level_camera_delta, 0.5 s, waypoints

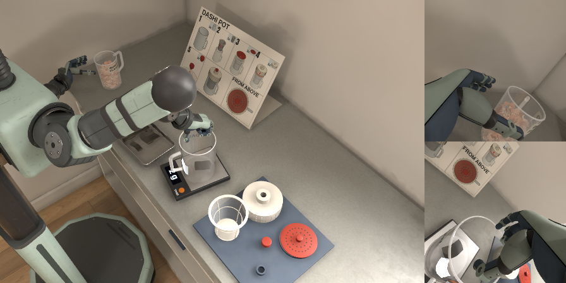R -40 930 762, 0 100 0, 89 0 46, 43, tips 12 1 100, 13 78 101, 5 37 62, -8 34 55. L -474 999 1169, 84 18 51, 52 0 -85, 81, tips 12 11 103, 18 -89 104, 3 -90 106, -11 -90 102. Base. Camera 1130, 0 78 62, 100 0 0

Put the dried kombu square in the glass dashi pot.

R505459542500471500499t500500500i500500500m500500500r500500500 L500500499t500500500i500500500m500500500
